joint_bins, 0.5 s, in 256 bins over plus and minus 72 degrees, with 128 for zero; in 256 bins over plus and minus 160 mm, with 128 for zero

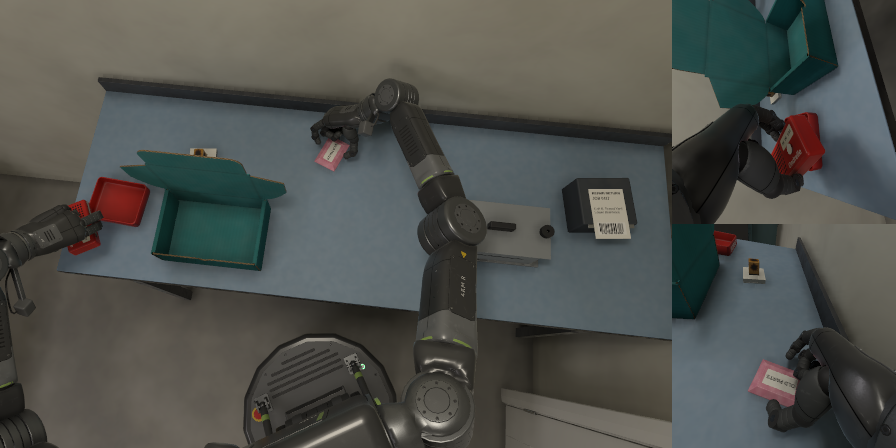R joints 64 36 -51 39 101 -74 -40, 590 -303 30, -27 32 -91, 79 61 -2, 41, tips 15 8 117, 15 85 118, 6 44 74, -9 40 66, -21 39 60. L joints 56 43 -38 76 85 -71 -84, 603 271 115, 50 4 -86, -1 100 4, 54, tips 16 -12 124, 24 -80 125, 6 -82 125, -10 -43 56, -22 -42 51. Torso joints 317. Base. Camera 151 -124 1050, 25 -11 -96, -40 -92 0

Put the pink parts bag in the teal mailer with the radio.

127 127 128 125 128 128 126 109 128 128 128 128 128 128 128 128 128 128 128 128 128 128 128 128 128 128 128 128 128 128 104 126 128 127 128 128 128 128 128 128 128 128 128 128 128 128 128 128 128 128
